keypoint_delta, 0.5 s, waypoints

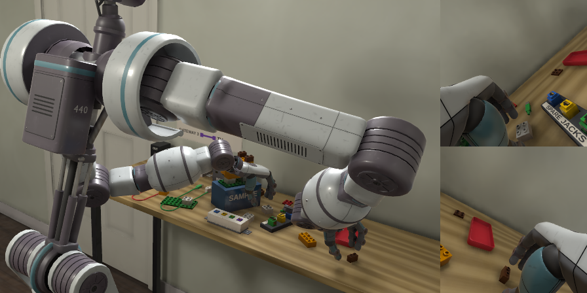R 414 714 1273, 32 94 15, 80 -34 50, 46, tips 21 25 153, 30 91 155, 6 91 155. L 188 707 1601, 24 96 12, -81 27 -51, 44, tips 22 -26 153, 30 -90 155, 6 -90 154. Base. Camera 1547, 2 31 95, 100 -5 0

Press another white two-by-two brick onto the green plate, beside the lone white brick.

R500501500t500500500i500499500m500501501 L550509521443493469453524479t500500500m500500500 B500500500
